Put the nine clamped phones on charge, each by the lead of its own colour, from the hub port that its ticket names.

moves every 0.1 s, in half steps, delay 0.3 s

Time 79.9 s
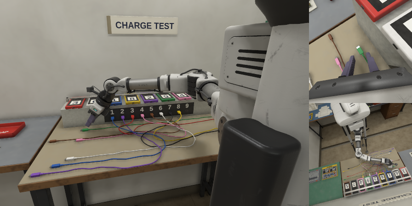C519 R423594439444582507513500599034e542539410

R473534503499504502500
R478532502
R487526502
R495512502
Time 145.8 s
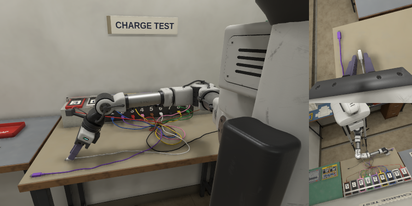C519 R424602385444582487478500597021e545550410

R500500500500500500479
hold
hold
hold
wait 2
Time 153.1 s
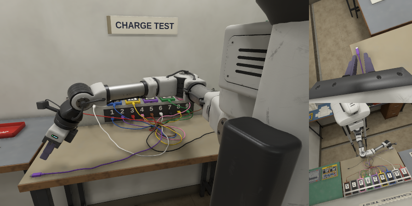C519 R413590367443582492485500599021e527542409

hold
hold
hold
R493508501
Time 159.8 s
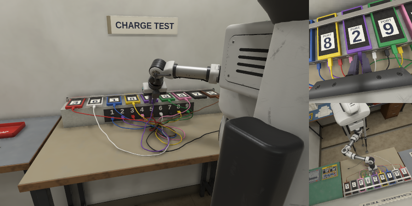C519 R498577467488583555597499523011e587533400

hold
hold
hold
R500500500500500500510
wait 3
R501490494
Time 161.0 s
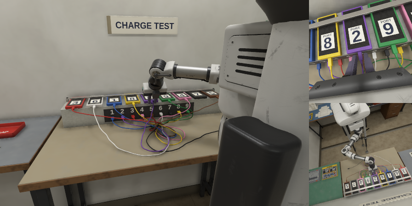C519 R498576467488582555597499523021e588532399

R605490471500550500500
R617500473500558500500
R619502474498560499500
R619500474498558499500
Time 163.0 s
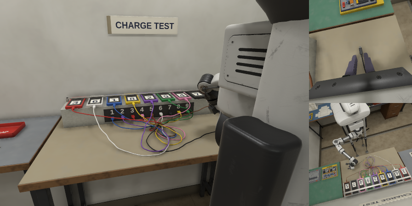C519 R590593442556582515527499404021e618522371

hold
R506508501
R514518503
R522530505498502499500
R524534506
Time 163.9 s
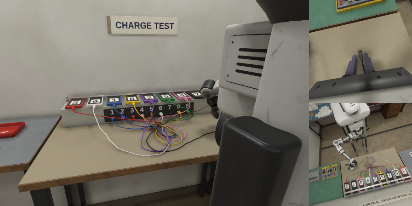C519 R594600443556582513525498403021e619526371

hold
R498500499500500500479
hold
hold
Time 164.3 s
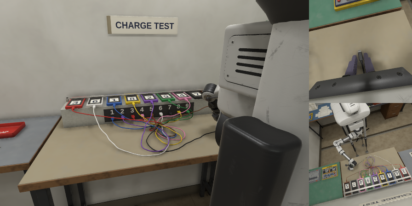C519 R595602443556582513525498403021e619527371

hold
hold
hold
hold
hold
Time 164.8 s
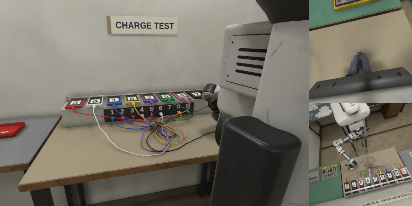C519 R595602443556582513525498403011e619527371

R500484500
R496464503500496500500
R491438511500480500500
R488422521500464500500
R483420532500450500500
R477430538500442500500
R473444540500438500500
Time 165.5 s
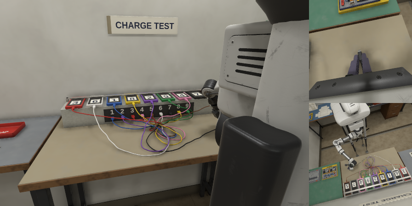C519 R594594445555582518534498406011e619521368

R472456542502436501500
R471466541502436501500
R471474541500438500500
R470476543500438500500
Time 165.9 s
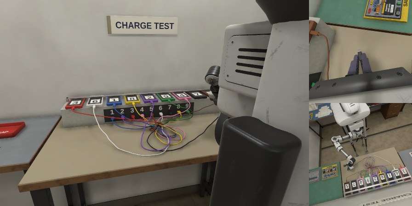C519 R590580452543582538568498427011e621515362

R470480543500438500500
R470482543500436500500
R468486542499438502500
R465490542499440502500
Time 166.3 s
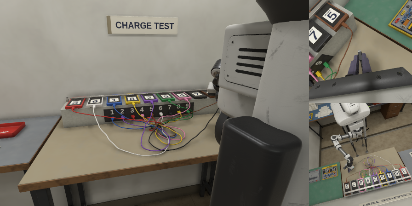C519 R584575461522582553593499463011e624516358

R461500542502444501500
R458516539502456501500
R458528534500472500500
R469524531500486500500
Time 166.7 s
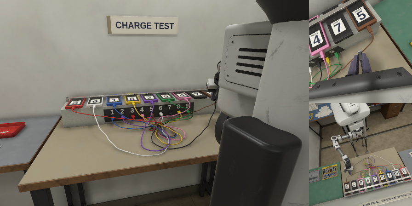C519 R577572469498583556600500505011e624522360

R481514531501494498500
R493504526
R497502519
R497500510
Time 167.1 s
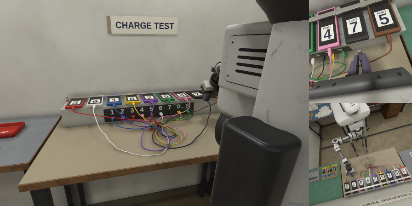C519 R570577477487582556597500523011e621526367

hold
hold
hold
R502500505
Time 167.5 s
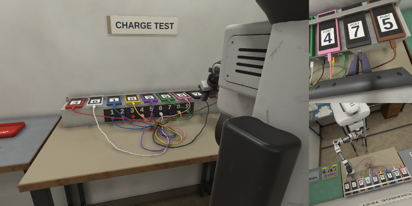C519 R569577480487582556597499523011e620527369

R501498510
R499500513499500502500
R497500514
R495500518
R494500519
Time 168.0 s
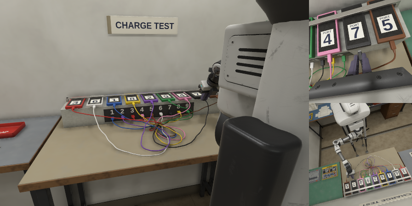C519 R569577481487582555597500523011e619527370

R495500522
R496500520504500500500
R497500510
R500500504
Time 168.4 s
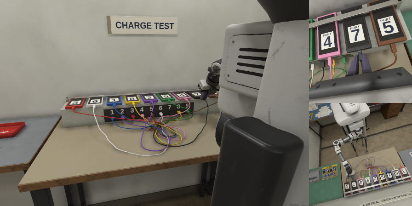C519 R569577483487583554597500523011e618527373

hold
R498500504
hold
hold
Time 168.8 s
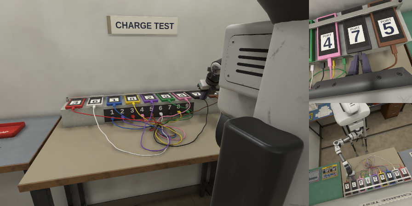C519 R569577484487583555597500523011e618527372

R501500503500500500511
hold
R502500501
R500498500
R502488492
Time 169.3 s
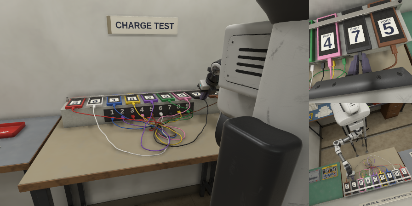C519 R569577484487583555597500523011e618527372

R504476484
R509456464
R513440443
R519428424
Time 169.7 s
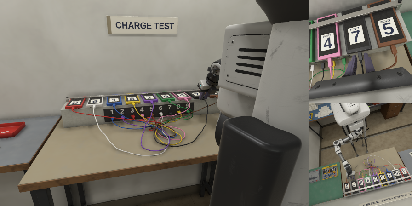C519 R569576483487582555597500523022e619526371

R521430416
R519442424
R514456441
R509474464
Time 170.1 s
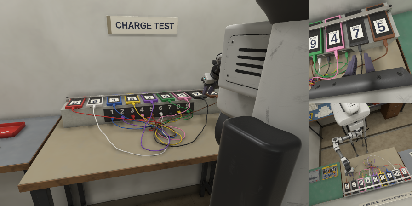C519 R572563471487582556597500522022e624519358

R504486480
R502494492
hold
hold
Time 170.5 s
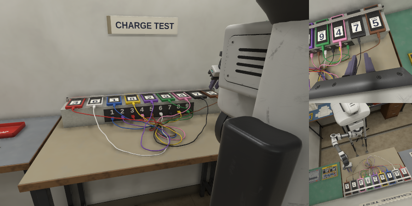C519 R574555460487582556597500523022e627516350

hold
hold
hold
hold
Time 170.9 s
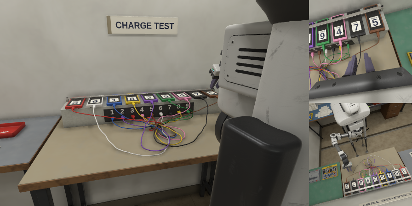C519 R574555459487582555597500523022e627515350

hold
hold
hold
hold
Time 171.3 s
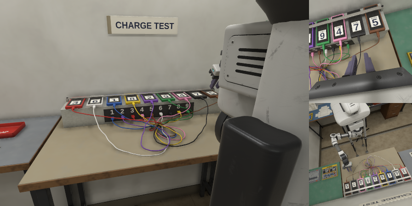C519 R574555459487582555597500523022e627516350

hold
hold
hold
hold
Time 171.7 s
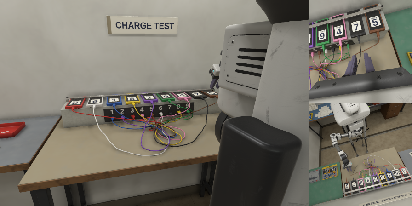C519 R574555459487582555597500523022e627516350

done
